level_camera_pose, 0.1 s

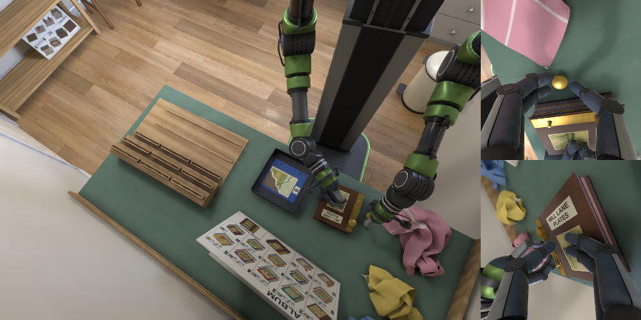R 227 952 185, 39 71 -58, -40 70 59, 13, tips 0 -16 146, 12 14 147, -12 14 147. L 343 988 144, 0 100 0, -67 0 -74, 28, tips 0 23 146, 12 -22 147, -12 -22 146. Base. Camera 1011, -11 93 35, 99 12 0
R557738296539571442460570559013t500500500i500500500m500500500 L586747286500600500433500426028t500500500i500500500m500500500 B500500500

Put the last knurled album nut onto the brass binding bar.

R557741297540571441461571559031i500517503m500519503 L586748286500600500433500426029
